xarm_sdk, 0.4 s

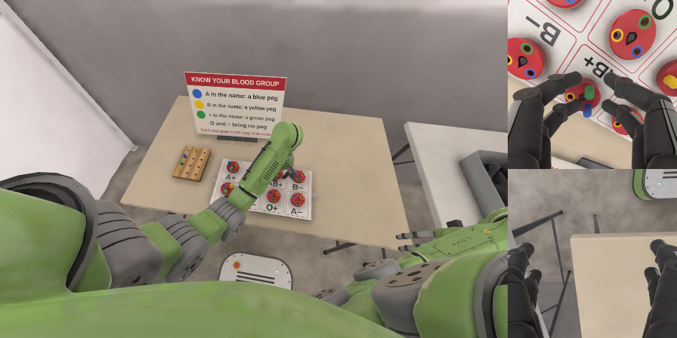R 270 -527 109, 0 0 -100, 1 100 0, 126, tips 18 -74 147, 18 74 147, -18 74 147, -18 -74 147. L 479 -31 73, 0 0 -100, -57 82 0, 23, tips 18 20 147, 18 -20 147, -18 -20 146, -18 20 147. Base. Camera 97 9 762, 49 8 -87, 16 -99 0
right.set_servo_cartesian([270.4, -527.4, 109.1, 179.8, 0.0, 179.7])
right.set_gripper_position(850)
right.move_thumb(18.4, -73.9, 146.7)
right.move_index(18.4, 73.7, 146.7)
right.move_middle(-18.4, 73.7, 146.7)
right.move_ring(-18.4, -73.7, 146.7)
left.set_servo_cartesian([479.1, -30.9, 73.2, 180.0, 0.1, -145.6])
left.set_gripper_position(158)
left.move_thumb(18.5, 19.7, 147.0)
left.move_index(18.4, -19.7, 146.6)
left.move_middle(-18.4, -20.0, 146.4)
left.move_ring(-18.4, 19.9, 146.7)
base.move(0.0, 0.0, 0.0)

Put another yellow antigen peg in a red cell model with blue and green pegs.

right.set_servo_cartesian([270.4, -527.3, 109.2, 179.8, 0.0, 179.7])
left.set_servo_cartesian([499.3, 48.9, 96.0, 180.2, 0.1, -174.8])
left.set_gripper_position(157)
left.move_thumb(18.4, 19.1, 147.0)
left.move_index(18.4, -18.9, 146.7)
left.move_middle(-18.4, -20.4, 146.8)
left.move_ring(-18.4, 19.3, 146.6)
